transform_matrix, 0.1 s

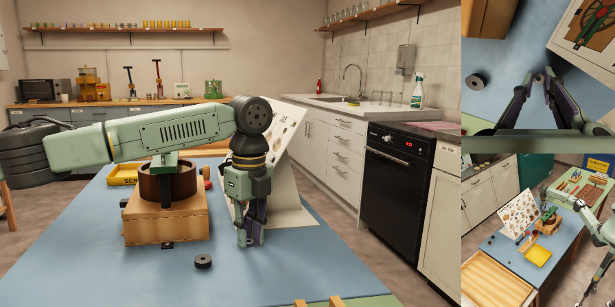R 894 -57 19, 0 0 -100, 78 63 0, 19. Base. Camera 882 -630 337, -4 97 -25, 100 3 -1
matrix: -0.632 0.775 -0.003 0.894 0.775 0.632 0.003 -0.057 0.005 0.000 -1.000 0.019; gripper: 0.019
base: 0.000 0.000 0.000

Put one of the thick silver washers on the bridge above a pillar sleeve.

matrix: -0.665 0.747 -0.003 0.892 0.747 0.665 0.003 -0.056 0.005 0.000 -1.000 0.053; gripper: 0.014
